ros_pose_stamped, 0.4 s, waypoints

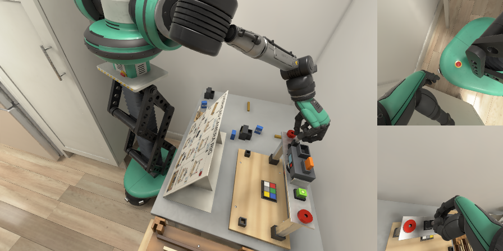R 110 -704 1070, -3 -1 -100, -11 -99 2, 11, tips 16 32 124, 25 57 125, 6 60 125, -10 42 56, -22 42 51. L 70 271 516, -64 5 -76, -74 23 64, 96, tips 15 12 123, 21 -106 124, 4 -106 125, -13 -107 122, -28 -104 102. Base. Camera -420 -652 1484, 54 44 -72, 65 -76 3
right_pose: {position: {x: 0.1104, y: -0.7042, z: 1.0703}, orientation: {x: 0.998, y: -0.056, z: -0.016, w: 0.008}}
right_gripper: {position: 0.0114}
right_thumb: {thumb_x: 0.0156, thumb_y: 0.0320, thumb_z: 0.1241}
right_index: {index_x: 0.0245, index_y: 0.0571, index_z: 0.1254}
right_middle: {middle_x: 0.0065, middle_y: 0.0596, middle_z: 0.1251}
right_ring: {ring_x: -0.0104, ring_y: 0.0424, ring_z: 0.0557}
right_little: {little_x: -0.0220, little_y: 0.0419, little_z: 0.0506}
left_pose: {position: {x: 0.0697, y: 0.2707, z: 0.5160}, orientation: {x: 0.577, y: -0.741, z: -0.232, w: 0.253}}
left_gripper: {position: 0.0960}
left_thumb: {thumb_x: 0.0151, thumb_y: 0.0121, thumb_z: 0.1231}
left_index: {index_x: 0.0211, index_y: -0.1057, index_z: 0.1242}
left_middle: {middle_x: 0.0040, middle_y: -0.1062, middle_z: 0.1253}
left_ring: {ring_x: -0.0125, ring_y: -0.1069, ring_z: 0.1216}
left_little: {little_x: -0.0282, little_y: -0.1044, little_z: 0.1022}
base: {forward: 0.0000, left: 0.0000, turn_left: 0.000}

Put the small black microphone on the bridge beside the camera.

right_pose: {position: {x: 0.1105, y: -0.7048, z: 1.0583}, orientation: {x: 0.998, y: -0.056, z: -0.022, w: 0.010}}
right_gripper: {position: 0.0001}
right_thumb: {thumb_x: 0.0173, thumb_y: 0.0473, thumb_z: 0.1191}
right_index: {index_x: 0.0223, index_y: 0.0494, index_z: 0.1224}
right_middle: {middle_x: 0.0058, middle_y: 0.0525, middle_z: 0.1219}
right_ring: {ring_x: -0.0106, ring_y: 0.0426, ring_z: 0.0555}
right_little: {little_x: -0.0216, little_y: 0.0419, little_z: 0.0505}
left_pose: {position: {x: 0.0700, y: 0.2706, z: 0.5160}, orientation: {x: 0.577, y: -0.741, z: -0.233, w: 0.253}}
left_thumb: {thumb_x: 0.0150, thumb_y: 0.0120, thumb_z: 0.1231}
left_index: {index_x: 0.0211, index_y: -0.1056, index_z: 0.1242}
left_middle: {middle_x: 0.0039, middle_y: -0.1062, middle_z: 0.1253}
